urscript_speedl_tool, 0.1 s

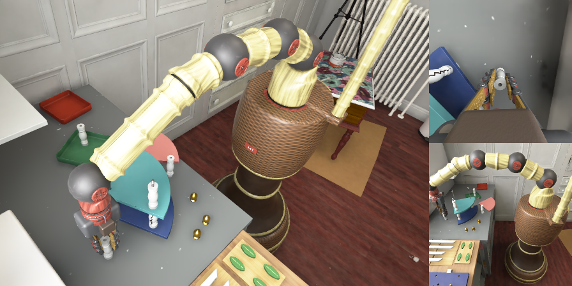R -187 797 375, 0 100 0, -70 0 -72, 22. Base. Camera 1628, 10 70 71, 99 -14 0

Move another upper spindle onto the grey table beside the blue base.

speedl(in_tool([0.000, 0.000, 0.000, 0.00, 0.00, 0.00]), a=5)
rq_move(167)
set_base([0.000, 0.000, 0.00])
